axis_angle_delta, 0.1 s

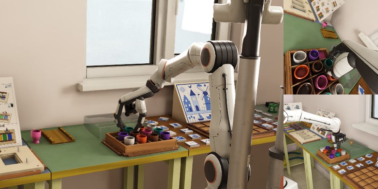R 618 -153 841, 2 3 -100, 90 43 3, 36, tips 22 38 176, 34 97 178, 8 93 178, -14 60 80, -31 59 72. Base. Camera -564 1143 1382, 64 -74 -22, -75 -66 4

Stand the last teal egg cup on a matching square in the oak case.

position: 0.2 0.2 2.0; rotation: 0.35 -0.92 -0.20 0.1; gripper: 6.0; thumb: 0.0 -1.4 0.0; index: 0.0 1.2 -0.1; middle: 0.0 1.6 -0.1; ring: 0.0 -0.2 0.5; little: 0.0 -0.2 0.4
base: 0.0 0.0 0.0
